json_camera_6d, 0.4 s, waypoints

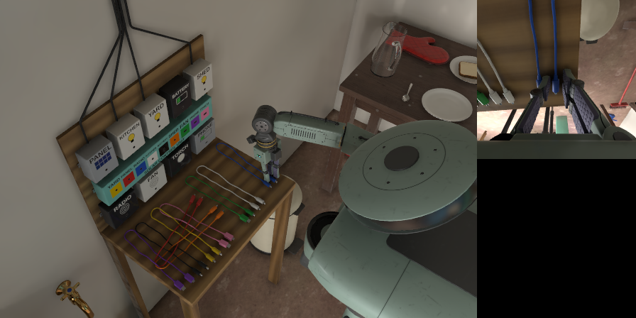R 110 53 1560, 12 72 69, 69 -56 46, 22. Base. Camera 1250, 0 -64 -77
{"arm": {"position": [0.110, 0.053, 1.560], "rotation": [-0.713, -0.422, 0.560, 0.691, -0.556, 0.462], "gripper": 0.022}, "base": [0.000, 0.000, 0.000]}

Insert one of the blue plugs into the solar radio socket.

{"arm": {"position": [0.121, 0.051, 1.541], "rotation": [-0.742, -0.474, 0.473, 0.669, -0.570, 0.477], "gripper": 0.022}, "base": [0.000, 0.000, 0.000]}
